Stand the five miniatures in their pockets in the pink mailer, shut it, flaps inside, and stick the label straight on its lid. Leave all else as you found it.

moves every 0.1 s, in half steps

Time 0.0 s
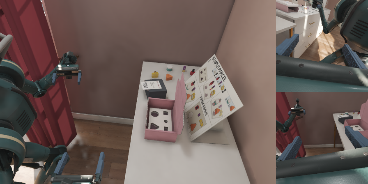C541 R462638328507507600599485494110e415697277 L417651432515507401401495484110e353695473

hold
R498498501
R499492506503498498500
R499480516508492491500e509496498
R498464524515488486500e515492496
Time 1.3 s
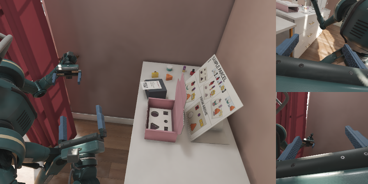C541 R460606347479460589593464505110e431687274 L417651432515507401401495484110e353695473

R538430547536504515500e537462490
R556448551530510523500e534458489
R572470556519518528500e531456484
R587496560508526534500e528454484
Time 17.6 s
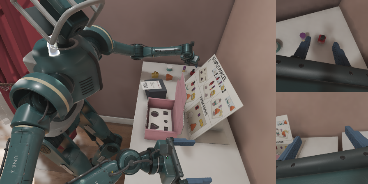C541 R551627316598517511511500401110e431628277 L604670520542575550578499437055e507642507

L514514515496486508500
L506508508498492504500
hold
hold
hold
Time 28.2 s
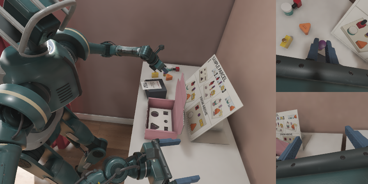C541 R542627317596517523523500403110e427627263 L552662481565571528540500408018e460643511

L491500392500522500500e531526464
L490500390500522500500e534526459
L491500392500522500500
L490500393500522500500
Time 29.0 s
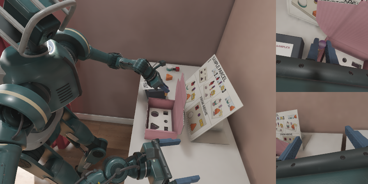C541 R542627317596517523523500403110e427628263 L548662435571571506508500400018e475652492

L489502391498522501500
L489504396500522500500
L491516412500518500500
L493532430500514500500
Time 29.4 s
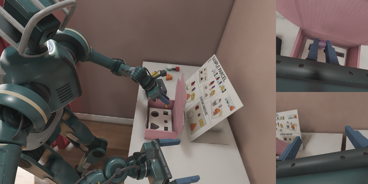C541 R542627317596517523523500403110e427628263 L545663414571571495493500400018e480655479

L497550460498510501500
L498558481
L499554496
L498544501
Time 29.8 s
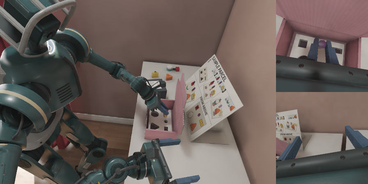C541 R542627317596517523523500403110e427628263 L545674408570571492489500401018e478659477

L500526503
hold
L500500500
hold
L502500499
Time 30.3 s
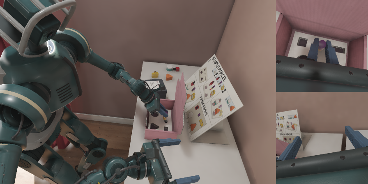C541 R542627317596517523523500403110e427627263 L545677408570571492489500401018e477660478

L506506495
L510514493
L510518493
L506518495
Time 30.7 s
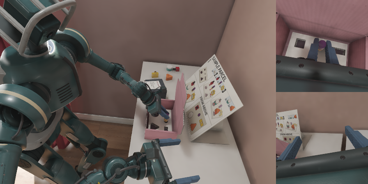C541 R542627317596517523523500403110e427627263 L547680407570571492489500401018e477660477

L502516499e492510496
L500514500
L502514499
L504516499
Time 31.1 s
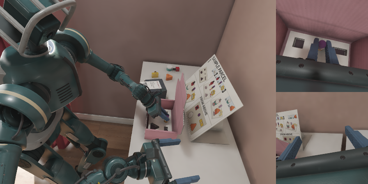C541 R542627317596517523523500403110e427628263 L547683407570571492489500401018e476662476

hold
hold
hold
L500500500502500499511
hold
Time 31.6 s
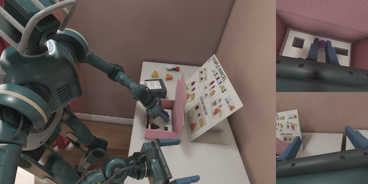C541 R542627317596517523523500403110e427628263 L547684407570571492489500401019e475662476

hold
L500500500
L500488500
L497468500
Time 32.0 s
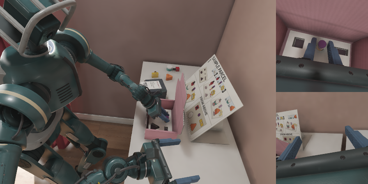C541 R542627317596517523523500403110e427628263 L547683407570571492489500401029e476662476

L493446500
L485434504
L481436524498492501526
L480452560498478501500
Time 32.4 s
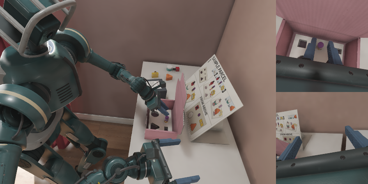C541 R542627317596517523523500403110e427628263 L544671409570571493491500400029e479658477

L484474589498468501500
L492492603500464503500e476500541
L497502607500462503500
L496506605500462503500
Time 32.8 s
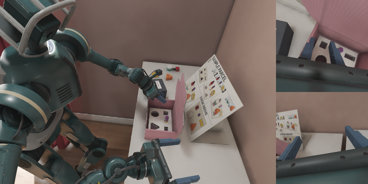C541 R541627317596517523523500403110e427627263 L542667426569572507512499401037e474658485

L496506605498462501500
L497506607497462502500
L496506608498460504500
L495504606500460503500
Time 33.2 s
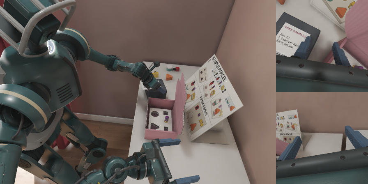C541 R541627317596517523523500403110e427627263 L542669451562573527542498409055e469655494

L493504605500462503500e473494530
L493504605500462503500
L495506604500462503500
L495506604498462501500
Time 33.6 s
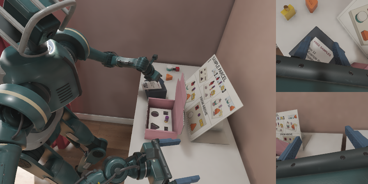C541 R541627317596517523523500403110e427627263 L540670473551575543565499424055e464653501

L492504603498462501500
L492504603500462503500
L494504602500462503500
L493504598500464503500
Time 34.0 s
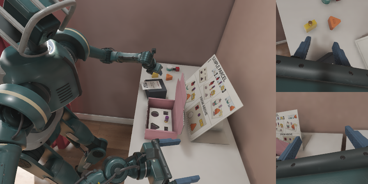C541 R541627317596517523523500403110e427627263 L539671495536576554584499445055e460650506

L493504580498470501500
L494502559498478501500
L496502535500486500500
L499500516
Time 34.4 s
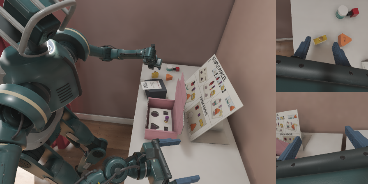C541 R542627317596517523523500403110e427627263 L538671509526577559592499461055e459648508

hold
hold
L505516506501500502476
L508532514e497512492
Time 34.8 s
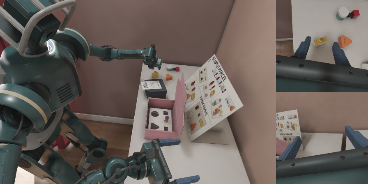C541 R541627317596517523523500403110e427627263 L538672510525576560592500461052e459648508

L509542518
L509542518498498501500
L509540518
L509534516
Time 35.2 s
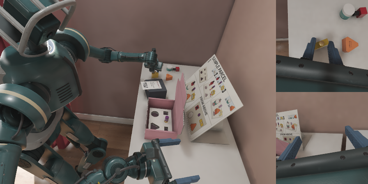C541 R541627317596517523523500403110e427627263 L540681514524577560593501462031e458650507

L504520509
hold
hold
L500500500500500500476
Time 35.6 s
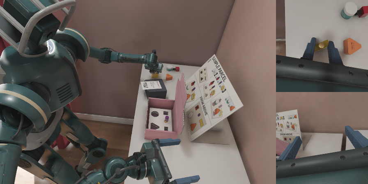C541 R541627317596517523523500403110e427627263 L541684515524577560593501462031e458651507

hold
hold
hold
hold
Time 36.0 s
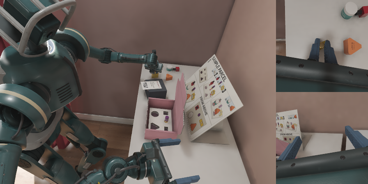C541 R542627317596517523523500403110e427627263 L541684515524577560593501462013e458651507

hold
L502496499
L499480496
L497462492
L494442489
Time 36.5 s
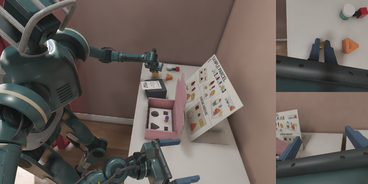C541 R542627317596517523523500403110e427627263 L541680514524577559593500462013e458650507

L493430488
L495426486
L495430486
L496444488
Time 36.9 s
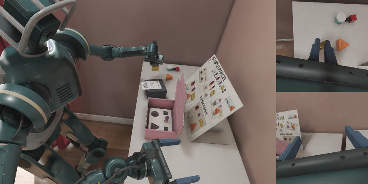C541 R542627317596517523523500403110e427627263 L540665511524577560593500462013e462646508

L497460492
L498480497
hold
hold
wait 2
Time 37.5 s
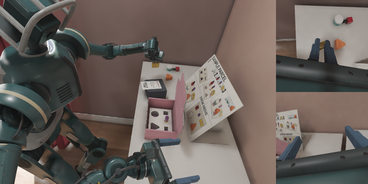C541 R542627317596517523523500403110e427627263 L539660510524577560593501462013e463644508

L502500483500508500500
L504500462500518500500
L507500440500526500500
L508500427500534500500
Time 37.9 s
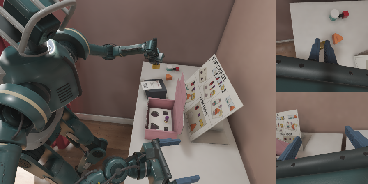C541 R541627317596517523523500403110e427627263 L540660503530577557588501452013e463645507

L509500418500538500500e504514489
L508500417500538500500e506516485
L508500417500538500500
L508498417500538500500
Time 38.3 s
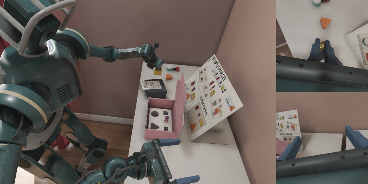C541 R542627317596517523523500403110e427627263 L541660486545577546571501430013e465648505

L506500415500538500500
L506500415500538500500
L506500415499538498500
L508500417499538498500
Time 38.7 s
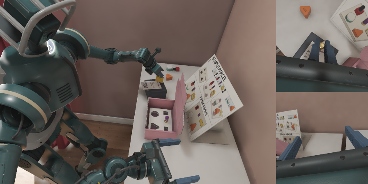C541 R542627317596517523523500403110e427627263 L543660468556576532549501413013e468649501

L506500415500538500500
L505500414500540500500e518512474
L505500414500540500500
L504500415500538500500
